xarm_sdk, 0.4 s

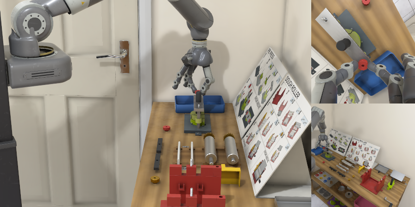R 731 112 931, 0 0 -100, -35 94 0, 21, tips 0 -24 175, 30 101 174, 0 21 178, -30 95 177. Base. Camera -260 -1647 1551, 39 86 -32, 91 -41 0
arm.set_servo_cartesian([730.5, 111.6, 930.8, -179.9, 0.1, -159.6])
arm.set_gripper_position(118)
arm.move_thumb(0.0, -23.8, 175.4)
arm.move_index(30.3, 100.7, 174.2)
arm.move_middle(0.0, 20.7, 177.5)
arm.move_ring(-30.3, 94.7, 176.5)
base.move(0.0, 0.0, 0.0)

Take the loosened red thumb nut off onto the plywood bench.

arm.set_servo_cartesian([729.0, 111.2, 932.9, -180.1, 0.0, -114.4])
arm.set_gripper_position(36)
arm.move_thumb(0.0, -9.3, 170.3)
arm.move_index(30.3, 100.3, 174.4)
arm.move_middle(0.0, -1.3, 169.2)
arm.move_ring(-30.3, 94.4, 176.7)
base.move(0.2, 0.0, 0.0)
